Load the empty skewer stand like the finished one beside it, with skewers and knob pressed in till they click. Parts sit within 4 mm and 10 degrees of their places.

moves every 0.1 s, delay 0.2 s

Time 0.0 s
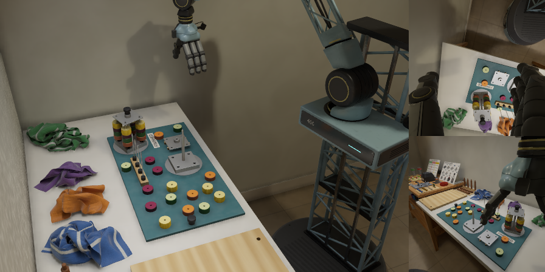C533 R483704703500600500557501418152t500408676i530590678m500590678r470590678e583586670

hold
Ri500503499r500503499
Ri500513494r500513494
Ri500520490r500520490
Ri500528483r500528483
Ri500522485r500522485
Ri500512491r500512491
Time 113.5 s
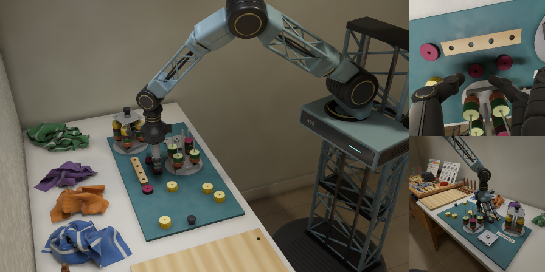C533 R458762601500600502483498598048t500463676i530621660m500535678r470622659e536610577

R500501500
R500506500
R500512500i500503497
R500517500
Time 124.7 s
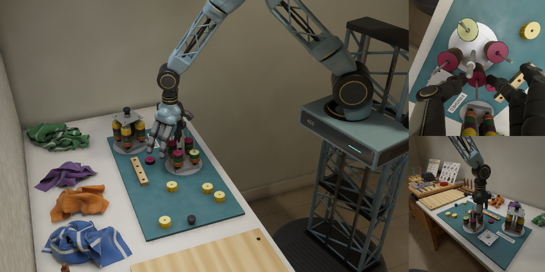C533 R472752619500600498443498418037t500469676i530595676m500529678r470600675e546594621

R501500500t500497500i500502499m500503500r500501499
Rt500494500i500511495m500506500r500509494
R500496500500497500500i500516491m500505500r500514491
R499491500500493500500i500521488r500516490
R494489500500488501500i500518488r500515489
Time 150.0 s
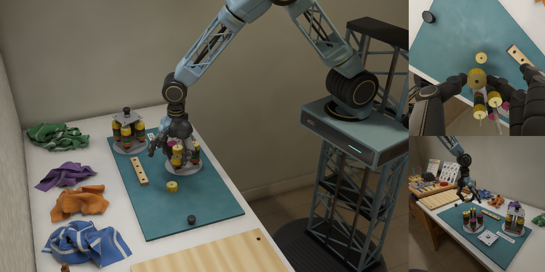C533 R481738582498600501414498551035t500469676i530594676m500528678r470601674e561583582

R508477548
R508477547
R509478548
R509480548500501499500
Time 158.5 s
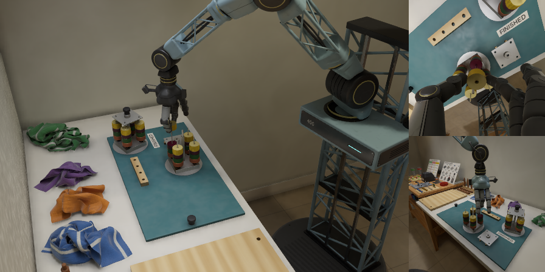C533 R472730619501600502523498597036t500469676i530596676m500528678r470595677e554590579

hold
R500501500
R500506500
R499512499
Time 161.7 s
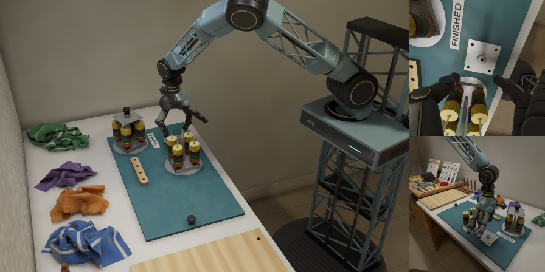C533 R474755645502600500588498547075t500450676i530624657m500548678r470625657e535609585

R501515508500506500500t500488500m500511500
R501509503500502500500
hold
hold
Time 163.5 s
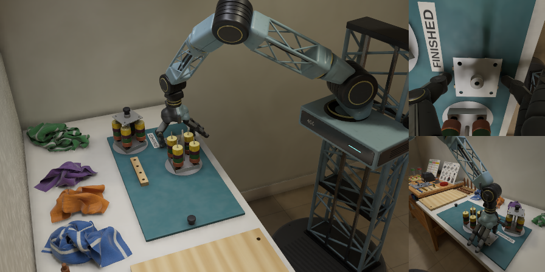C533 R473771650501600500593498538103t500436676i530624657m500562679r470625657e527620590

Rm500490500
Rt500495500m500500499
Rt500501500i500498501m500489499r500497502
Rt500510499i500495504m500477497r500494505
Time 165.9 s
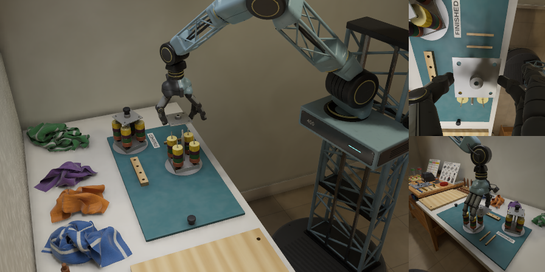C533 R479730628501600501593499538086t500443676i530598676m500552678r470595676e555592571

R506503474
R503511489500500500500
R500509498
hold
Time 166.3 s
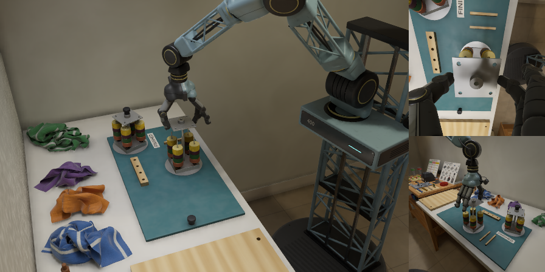C533 R483728614502600501592498538086t500443676i530598676m500552678r470595676e560590566

hold
R501500500
R500501500
R501504500501499499500
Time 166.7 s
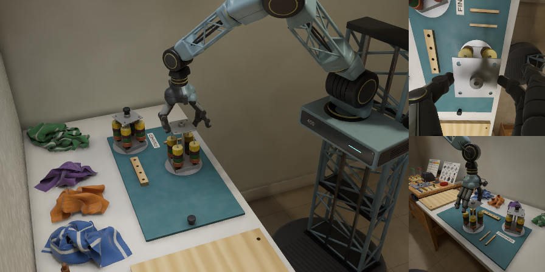C533 R483729614501600501592498538086t500443676i530598676m500552678r470595676e560590566

R502507500502499499500
R502509500
R502509500
R501510501
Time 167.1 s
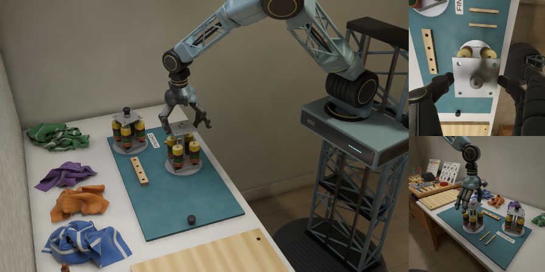C533 R483732614502600502592497539086t500443676i530598676m500552678r470595676e559592564

R500510500
R500510500
R501510500
R500510500
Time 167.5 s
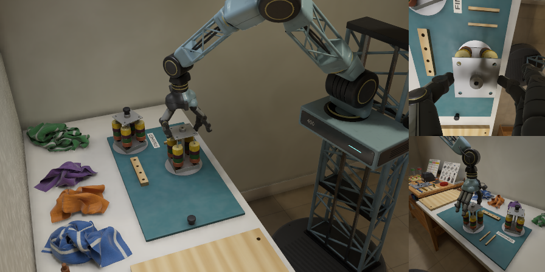C533 R483736614502600503592497539086t500443676i530598676m500552678r470595676e557594564

R500509500t500517499m500476497
R500505500t500506500m500492500
Rt500499500m500501500
hold
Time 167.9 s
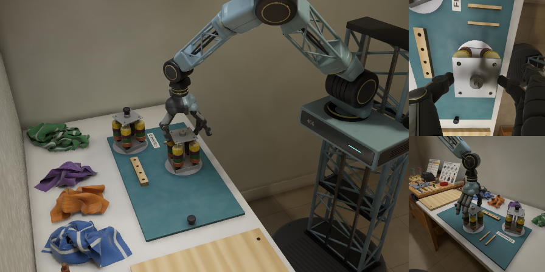C533 R483740614502600503592497539086t500443676i530598676m500552678r470595676e555595564

Rt500499500
Rt500499500m500501500
hold
hold
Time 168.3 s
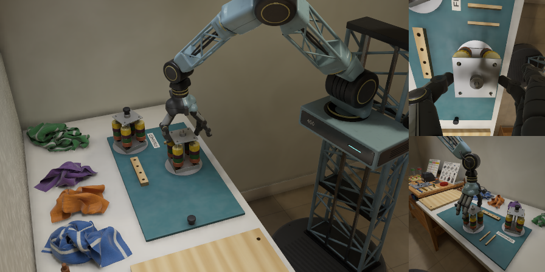C533 R483740614502600503592497539090t500441676i530598676m500554678r470595676e555595564

hold
R500489498500497500500
R501480493500493500500t500487500i500524484m500508500r500530481
R503477478500488500500t500490500i500527481
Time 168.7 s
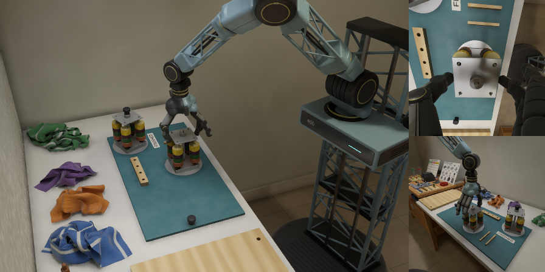C533 R483739614502600503591497540091t500440676i530598676m500555678r470595676e556595564

R505484462500484500500m500506500
R505494452500482499500t500501500
R506502450500481499500t500496500i500503498m500495500r500501499
R505506450500481500500t500505501i500496504m500483500r500497502
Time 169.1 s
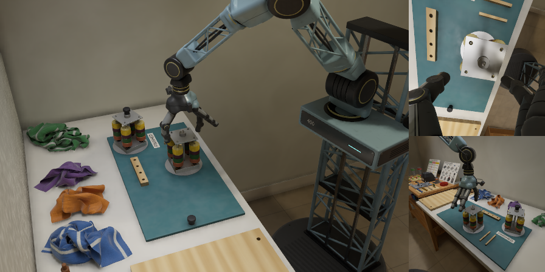C533 R485732600502600503581497559108t500431676i530624658m500562678r470624657e564589561

R506506450500482500500t500502499i500501500m500498500r500500499
R506506449500482499500t500506499m500499500
R506506449499481499500t500507499i500502498m500500499r500503498
R505507449499481500500t500510500m500493500
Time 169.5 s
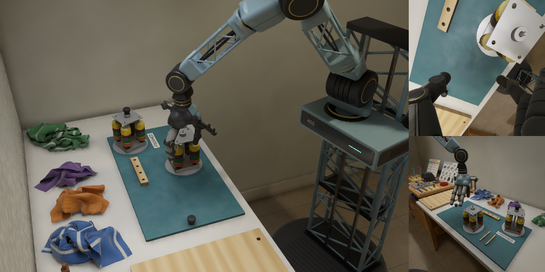C533 R488735579502600504562496579098t500434676i530624658m500555678r470623658e570589554

R506506450499482500500t500511500m500490500
R506506450500482500500t500511500m500489500
R506507450500482500500t500509500m500489500
R506507450499482500500t500507500m500488500
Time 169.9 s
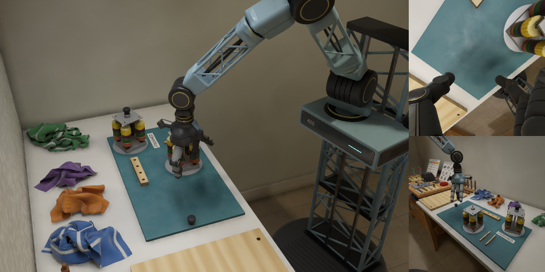C533 R490737558501600504538496592078t500445676i530622659m500546678r470625657e574589548

R506510451499482499500t500508500m500488500
R505519457500482499500t500510500m500495500
R504530464500482500500t500512500m500495500
R503538477499482500500t500512500
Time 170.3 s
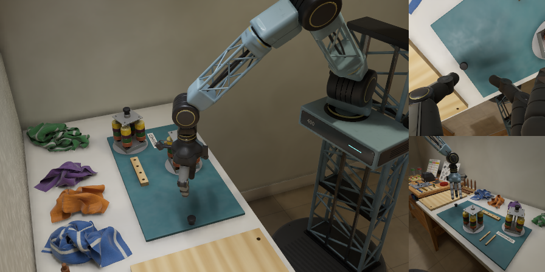C533 R493742538501600505512495599057t500453676i530622659m500534678r470625657e575593542

R501540490499484500500t500503500i500502498m500493499
R500534499499489500500t500510497i500499501m500482495r500496503
R500523501499494500500t500502500i500503497m500501500r500499500
R501511501t500502500i500503497m500502501r500501499
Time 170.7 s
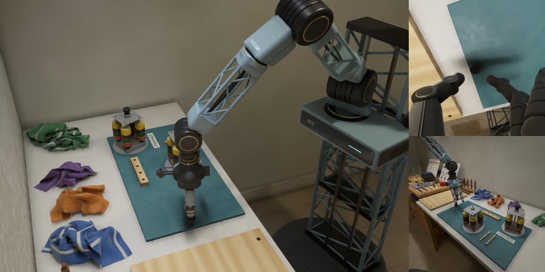C533 R494758531500600505490495599040t500463676i530621660m500526677r470624658e568601538

Rt500501501i500504496m500509502
R500500500i500504496
hold
Ri500503497
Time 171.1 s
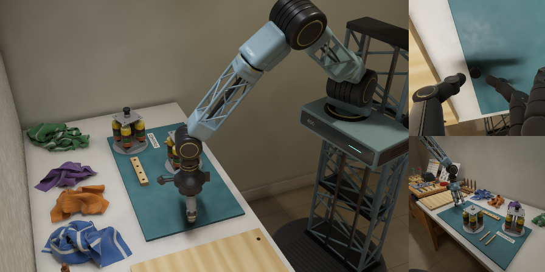C533 R494761531500600504488496599041t500466676i530621660m500530678r470625657e567603538

hold
R501505500
R502515500i500503497
R502521500t500503500i500505496m500497500
R501519500t500507500m500494500
R500512500t500510500m500491500
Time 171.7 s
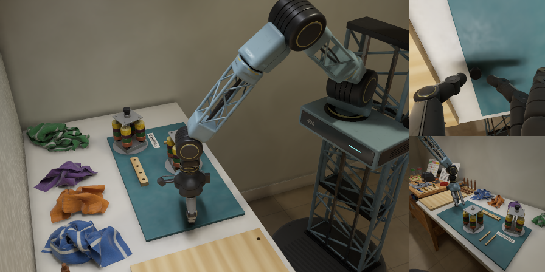C533 R494765531500600504488496599041t500467676i530620661m500530678r470625657e564605537

R500506500t500504500m500498500
Rt500503499i500501499m500495499r500498502
Rt500505498i500497502m500491497r500494505
Rt500507498i500493506m500488497r500493506
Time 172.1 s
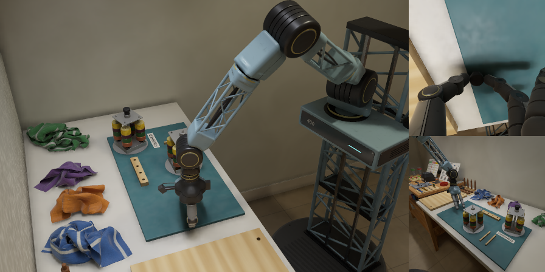C533 R494769531500600504488496599027t500474676i530623659m500524678r470625657e563608536

R500495501i500491507m500490497r500493506
R500486501t500507498i500493505r500492506
R500473503i500494504r500492506
R499461508t500507498i500495504r500492506
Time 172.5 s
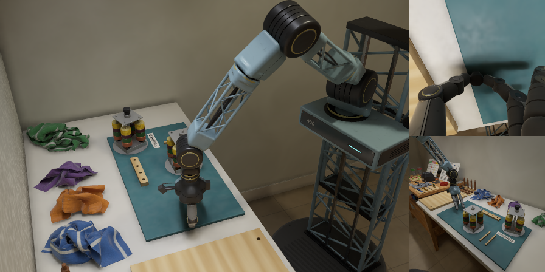C533 R494768531500600504488496599024t500475675i530614666m500522677r470618663e564606537

R498457518i500494504r500492505
R496462531
R495470541
R494475546m500490497r500495502
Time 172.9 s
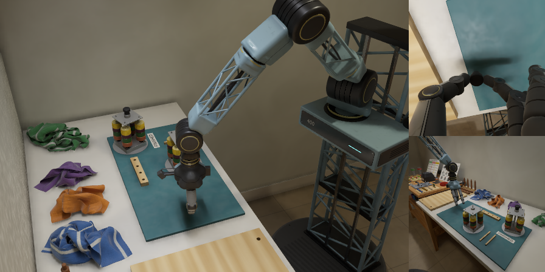C533 R494752537499600504488496599024t500475675i530607671m500522677r470607670e570595544

R495479548r500494503
R494480548r500494503
R494480549r500494503
R494479549
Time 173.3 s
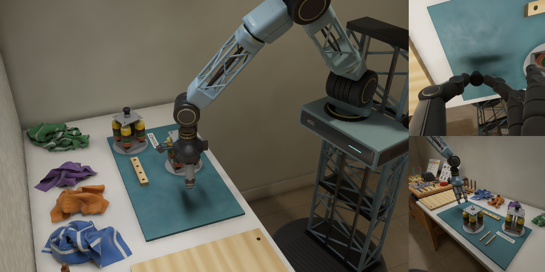C533 R491742556500600504488496599024t500475675i530605672m500522677r470601673e570588556

R494479548
R494480548r500497501
R494480549
R494479549
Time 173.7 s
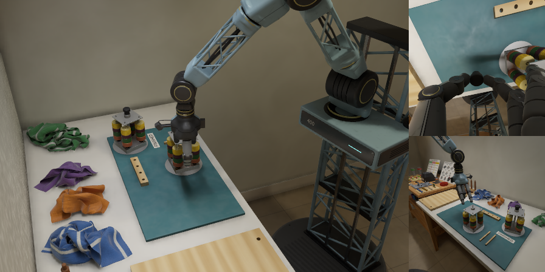C533 R489733576500600504488496599024t500475675i530605672m500522677r470596676e570582567

R495479548
R495480548
R494483547
R494489545
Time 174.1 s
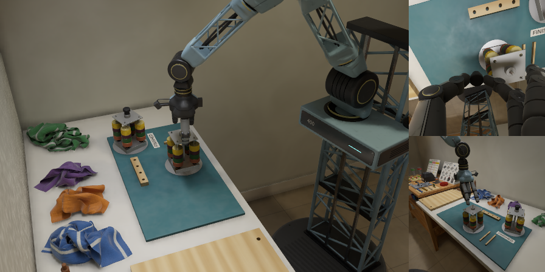C533 R486725597500600504488496599024t500475675i530605672m500522677r470594676e571579577

R495499535
R498509519
R500512506
R500507501
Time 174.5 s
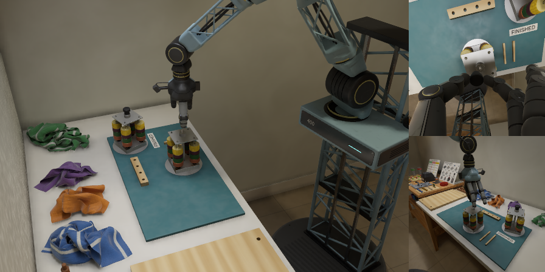C533 R484722613500600504488496599024t500475675i530605672m500522677r470594676e567579583

hold
hold
hold
R499503499t500515495i500502498m500478492r500505498
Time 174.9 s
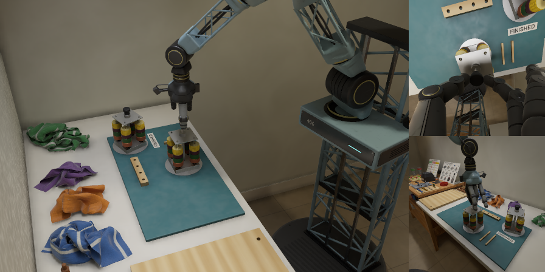C533 R484724614500600504488496599024t500475675i530605672m500522677r470594676e566580583

R498506500t500526489i500503498m500463481r500507497
R498509500t500533484i500501499m500454473r500504498
R499509500i500496502r500499500
R500508500t500532484i500496502m500453472r500497501
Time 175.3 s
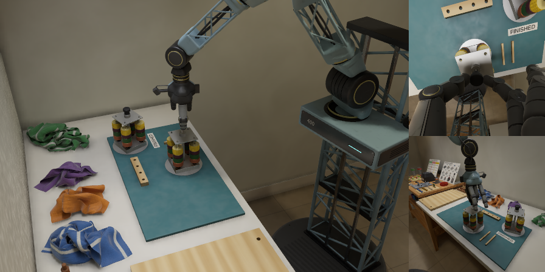C533 R483726614500600504488496599022t500476675i530607671m500521677r470599674e565581582

R500507500i500495503r500497501
R500505500i500495502r500498501
hold
hold
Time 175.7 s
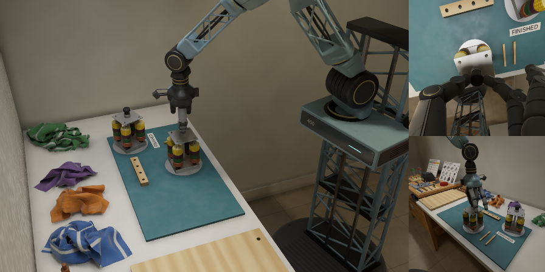C533 R483730614500600504488496599021t500477675i530602673m500521677r470596675e563582582

Ri500496502r500499501
hold
R500503500
R500506500
R500509500
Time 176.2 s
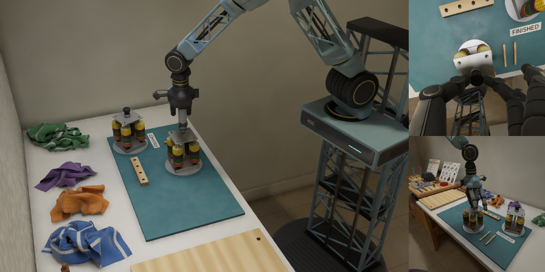C533 R483730614500600504488496599021t500477675i530595676m500521677r470595676e563583582

R501512500
R501514500
R501516500
hold
